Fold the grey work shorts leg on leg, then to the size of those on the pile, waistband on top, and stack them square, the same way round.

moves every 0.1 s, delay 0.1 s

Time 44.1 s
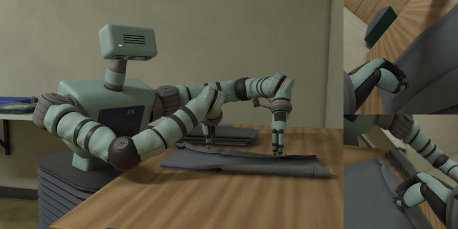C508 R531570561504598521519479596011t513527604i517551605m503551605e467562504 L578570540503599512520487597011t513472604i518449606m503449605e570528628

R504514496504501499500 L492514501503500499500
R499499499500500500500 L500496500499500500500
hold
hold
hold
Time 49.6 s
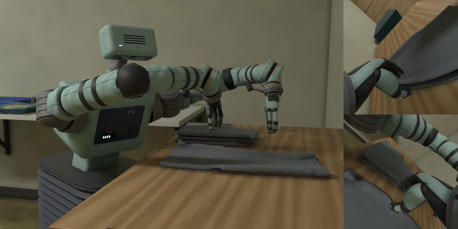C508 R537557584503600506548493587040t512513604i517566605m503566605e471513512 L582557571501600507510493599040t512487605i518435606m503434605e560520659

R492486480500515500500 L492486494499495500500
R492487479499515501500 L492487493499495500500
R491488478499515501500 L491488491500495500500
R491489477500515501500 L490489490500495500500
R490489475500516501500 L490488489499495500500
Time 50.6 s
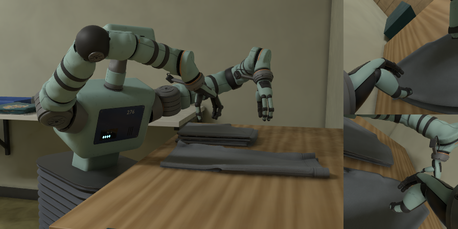C508 R527545556503600503590496542040t512513604i517566605m503566605e444487502 L572545559500600504488496599040t512487605i518435606m503434605e564519650

R488492468500515501500 L485493483500495500500e505496482
R487492467499516501500 L485492482499495500500e506500481
R486492466499516501500e478495492 L484492482499495500500
R485493465499515501500e479502487 L484493481499495500500
R485494463499515501500e481507485 L483494480499495499500
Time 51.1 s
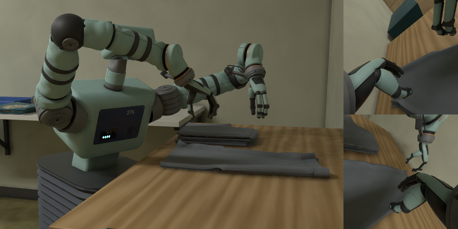C508 R521542540503600503599497517040t512513604i517566605m503566605e433483499 L565542551500600504480496598040t512487605i518435606m503434605e566518642

R485495461499515501500e480509484 L482495479499495499500
R484495460499515501500 L482494478499495500500
R483496459499516501500 L481495477499494500500
R483496458499516501500e480509488 L480496477499494500500
R482496457499515501500e480512487 L479496476499495500500
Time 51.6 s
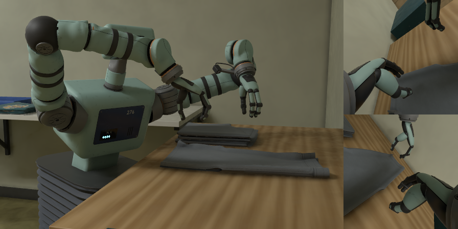C508 R513540517502600502599498487040t512513604i517566605m503566605e420485493 L556540538500600502470498595040t512487605i518435606m503434605e567516629

R482497454499515501500e480508491 L479496474499495500500
R482497453499515501500 L478497473499495500500
R482497455499515501500 L478497474499495499500
R482498458499514501500 L480498477499496499500
R485498465499511501500 L484498480499497500500
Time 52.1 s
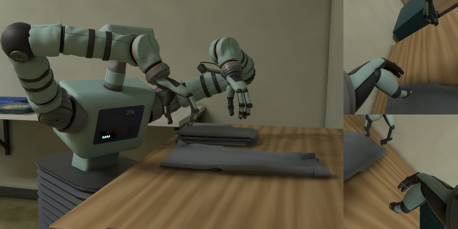C508 R503539492501600501591500459040t512513604i517566605m503566605e408490488 L545539524500600502460499592040t512487605i518435606m503434605e565512611

R489498473499508501500 L487498485499497500500
R493498484499505501500 L492498491
R497498495
hold
hold
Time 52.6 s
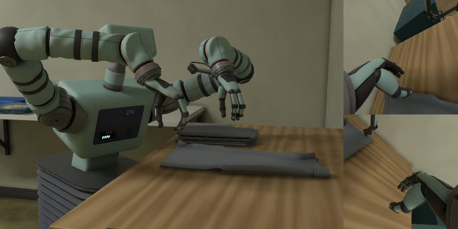C508 R498539479500600500585500447040t512513604i517566605m503566605e403492487 L539538516500600501456499590040t512487605i518435606m503434605e562510603

R500499501
hold
R500499501 L500499501
hold
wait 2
B501499503
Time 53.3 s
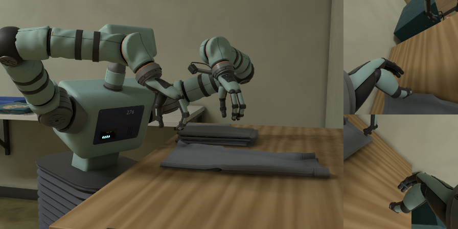C508 R498539479500600500585500447040t512513604i517566605m503566605e404492487 L539539516500600500456500590040t512487605i518435606m503434605e562510603

B502496512
B504491525
B507487537
B509484548
B511480557
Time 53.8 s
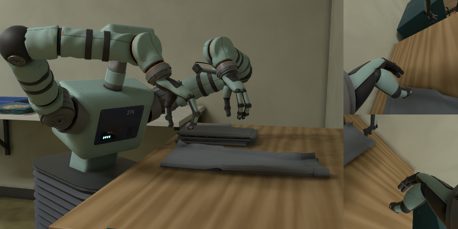C508 R508539482500600500589500455040t512513604i517566605m503566605e416492479 L546538522500600500449500586040t512487605i518435606m503434605e560510612

B513477565
B514476571
B515475574
B515475575
B515476573
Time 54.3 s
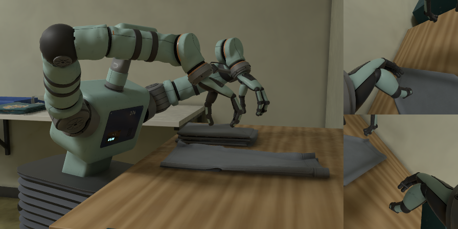C508 R533539491500600500597500477040t512513604i517566605m503566605e441492467 L560539539500600500430500571040t512487605i518435606m503434605e554510628

B514477568
B512479562
B510482553
B508485543
B506489531
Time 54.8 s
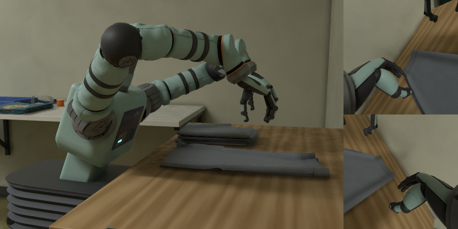C508 R557539507500600500600500502040t512513604i517566605m503566605e473492462 L571539560500600500414500552040t512487605i518435606m503434605e543510645

B504493519
hold
hold
hold
hold
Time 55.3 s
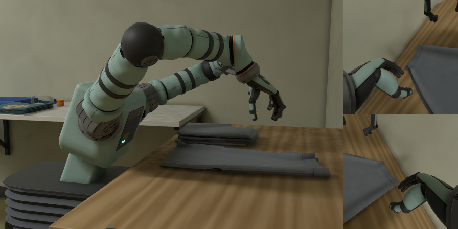C508 R562539512500600500600500509040t512513604i517566605m503566605e482492461 L573539566500600500411500546040t512487605i518435606m503434605e539510649

hold
R508503499501501500500 L507503495
R517506498 L515507490499499500500
R526510496501502500500 L523512485498497501500
R533514496502503499500 L528516481497497501500
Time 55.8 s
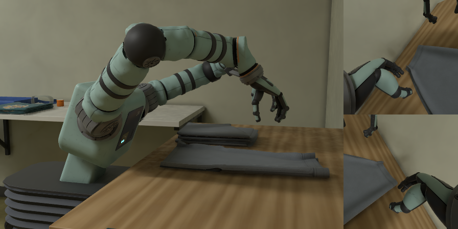C508 R566540511499600501600501508040t512513604i517566605m503566605e484493462 L576540564499600500411500546040t512487605i518435606m503434605e541512646

R536517496503504499500 L531519478497497500500
R537518496504504499500 L532520478497496500500
R534518496503504499500 L530521479496496500500
R531517497503504499500e524514515 L527521481496496500500
R527517499503504499500 L523521484496496500500
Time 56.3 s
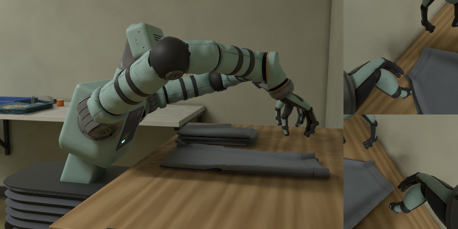C508 R586550509499600506600501501040t512513604i517566605m503566605e498500468 L593551552497600495408499540040t512487605i518435606m503434605e546521632

R523517500503505499500 L520521487496496500500
R520517501502505498500 L517521489497496500500
R517517501501504498500 L515521489498496499500
R514517501501504499500 L512522491499496499500
R512516503501504499500 L510521494499496499500
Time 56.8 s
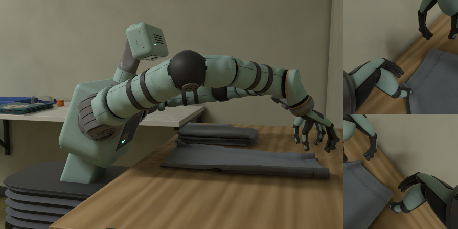C508 R599561509501599511600500493040t512513604i517566605m503566605e507507474 L605564544495599490406499533040t512487605i518435606m503434605e547529621

R507514506501503499500 L506520498
R503512507 L502518503499498499500
R501509508 L500511507
R500506509 L500506510
R499504508 L500502511
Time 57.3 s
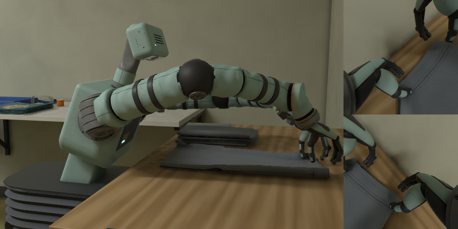C508 R603570512502599512599500489040t512513604i517566605m503566605e512511479 L608575544497599488404500528040t512487605i518435606m503434605e548535620

R499503507 L501501511
R500501505 L501500509
R500499504 L500499506
L499498503
R498498501
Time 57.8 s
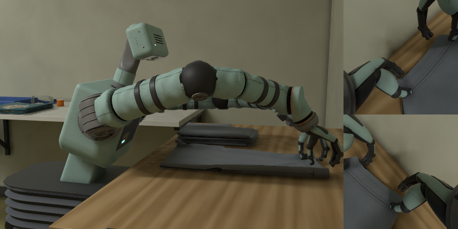C508 R604571514502599512599500489040t512513604i517566605m503566605e513512480 L609576548497599488404500528040t513487605i518435606m503434605e548536623

hold
hold
L498498501
hold
R498498501
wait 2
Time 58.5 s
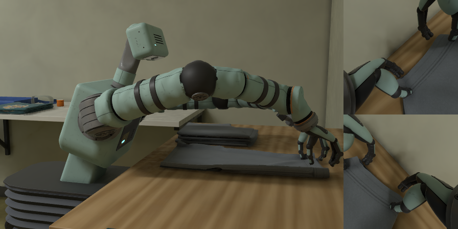C508 R604571515502599512599500489040t512513604i517566605m503566605e513512480 L609576548497599488404500528040t513487605i518435606m503434605e548536624

R498499500 L499499501
R499501500 L500499501
R500504500 L500500500
R500505500 L500500500
R500506501 L499501500
R499508501 L498502501
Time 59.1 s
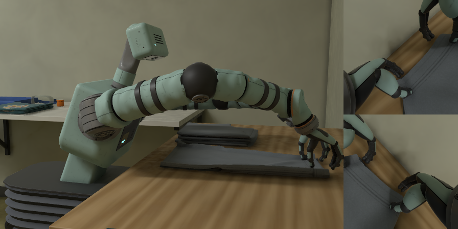C508 R604574514502599512599500489040t512513604i517566605m503566605e514513480 L610577548497599488404500528040t513487605i518435606m503434605e548536623

R498509500 L498502501
R498508500e505505505 L499502500
R499506501 L499503500
R499504501 L499503501
hold
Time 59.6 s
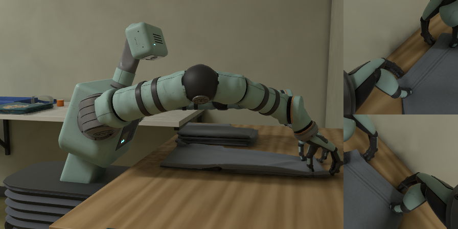C508 R604578515502599512599500489040t512513604i517566605m503566605e514514481 L610578548497599488404500528040t513487604i518435606m503434605e548537623

Rt501499501
R500503500 L500503500
L500503500500500500500
hold
Rt501502500i500497500m500498500 L499503500t500498500i500503500m500503500
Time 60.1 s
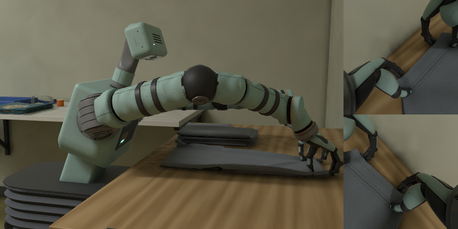C508 R604578515501599512599500489039t512514604i517566605m503566605e515515481 L610578548496599488404500529039t513487604i518435606m503434605e548537623

R499503501t500504500i500495500m500496500 L498503500t500495500i500506500m500505500
R498504501m500496500 L498504501
R497504501t500504500i500495500m500496500 L498504501i500506500m500505500
Rt501504500i500496500m500496500 L498504500t500496500i500506500m500505500
R498504500t501504500i500496500m500496500 L498504500i500506499m500505500
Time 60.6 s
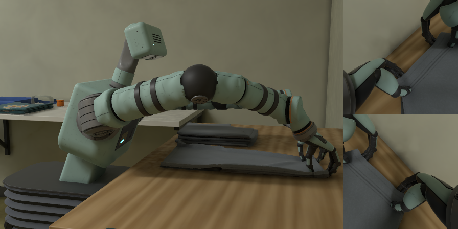C508 R603578515501599512599500489030t512517604i517560605m504561605e514515481 L609578548496599488404500529030t513483604i518441606m503440605e548537623

R497504500i500496500m500496500 L498504501t500497500i500507499m500505500
Rt501503500i500496500m500496500 L497504501t500496501i500507500m500505500
R498503501t501503500i500495500m500496500 Li500505500m500505500
R497503501i500495500m500496500 L498504501t500496501i500506500m500505500
Rt501503501i500495500m500496500 L497504501t500495500i500508499m500505500
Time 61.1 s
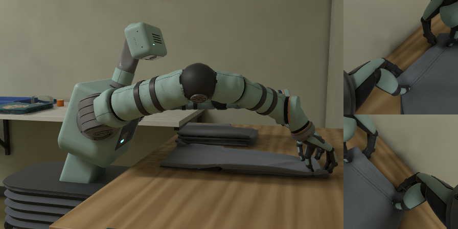C508 R602578515501599512599500489018t512522604i517553605m504554605e514514480 L608578548496599488404500529018t513479605i518448606m503448606e548537625

R498503500i500495500m500496500 L497504500t500494499i500508499m500506499
R497503501t501503501i500495500m500496500 L497505500t500494499i500509499m500506499
R497504501t501504500i500494499m500496500 L497504501t500499500i500503499m500506500
R498504501t501504500i500493499m500495500 L498504501m500506500
Rt501504500i500493499m500495500 Lm500506499
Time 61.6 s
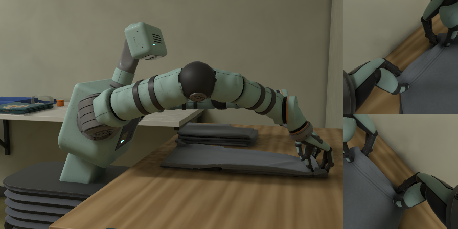C508 R601578515502599512599500489010t512526604i518549606m504550605e513513480 L606578549496599488404500529009t512475604i518453606m503454606e548537626

Rt501500500m500494499 Lm500507499
Ri500498499m500493499 Lt501493498i499506498m500504498
Rm500493499 Lt502479493i498515494m501508495
Rt501507498i499493497m500497498 Lt504467484i498523488m501512492
Rt502521493i498484494m501493495 L499504501t505465482i499523487m501513492
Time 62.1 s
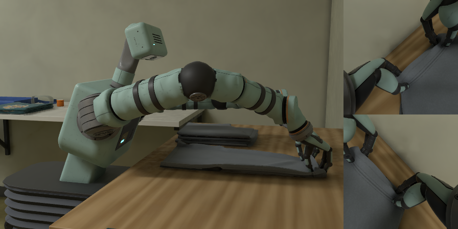C508 R601578515502599512599500489008t512525604i518547606m503546607e513513480 L606578549496599488404500529004t513473604i516456605m503457605e548537626

R499504500t504532485i498477489m501489493
Rt505534482i499477487m501488493
Li498522488m500513493
Ri499476486 L500504500t504466482
Rt504532482m502491495
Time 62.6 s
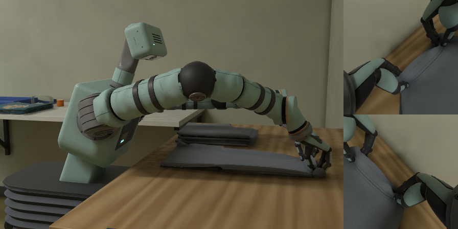C508 R601578515502599512599500489000t514531603i518543605m502540603e513513480 L606578549496599488404500529002t513472604i518457605m504458605e548537626

Ri497475486m502491496 Lt504465481i498523487m501514492
Rt504532482
Rm500490495
Rt503533481i497475485 Li498523487
R499500501m500490494 L500501500t505464481
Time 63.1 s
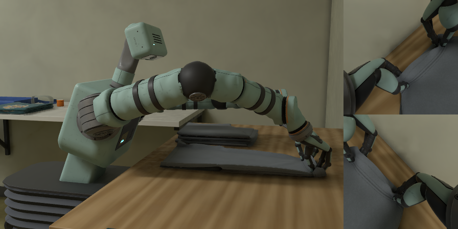C508 R601578515502599512599500489000t514531603i518542605m504540604e513513479 L606578549497599488404500529002t513473604i517457605m504459605e548537626

R498496501 L499497501
R497491501 L498492501i498523487m501514492
R496485501t504533481 L496486501t504463481i498524487e500491499
R493481501i497474485 L493481502
R491479502 L491479502t505463480i497524486m501514492
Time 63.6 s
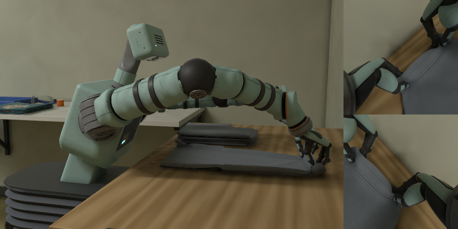C508 R600573515502599512599500489000t514532603i518542605m503538603e512511479 L605574549496599488404500529001t513473604i517458605m503460606e548534627

R491481502t504533481m501492495 L491481502t505462480i497525486
R491485502 L492485502m502515491
R492489502m501491495 L492488502
R494491501 L494491502t505460479i496525485
R496495501 L496495501m502514491
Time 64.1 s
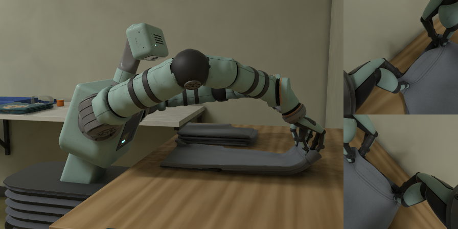C508 R596565516502599512599499489000t514532604i518542605m504539603e508505477 L601565550497599488404500528001t513473605i518459605m503461606e548529629

Rt504534481 Lt505460478
hold
Ri496474484 Lt505460478
Rt504534480i496473484m501490494
R498499500
R496496501 L497496501
R493491501 L493491502
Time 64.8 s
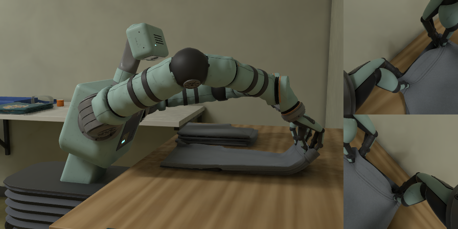C508 R595564516502599512599500489000t514532604i518542606m503537603e507504476 L601564550496599488404500528001t513473605i518459605m503460606e547528630

R488485502 L488485503
R482480504e491486499 L482479504
R476478505e488484497 L477477505
R471478507 L472477506
R470480506 L470480506
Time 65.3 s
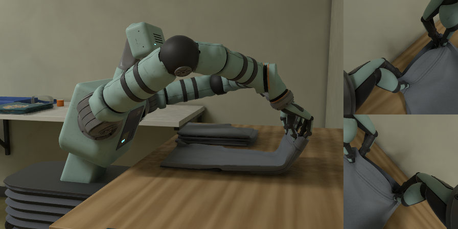C508 R586555518502599512599499489000t514532604i518542606m503537603e502498474 L592556552497599488404501528001t513473605i518459605m503460606e546523633

R470483506 L471484506
R473487505 L475487506
R479491504 L479491505
R486495503 L486494503
R493498502 L493497501
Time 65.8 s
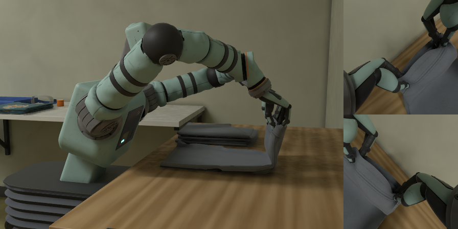C508 R573548521502599512599499489000t514532604i518543606m503537603e493491470 L579549554497599488404501528000t513473605i518459605m503460606e544516639

hold
R499499500500500501500
hold
hold
B497500500
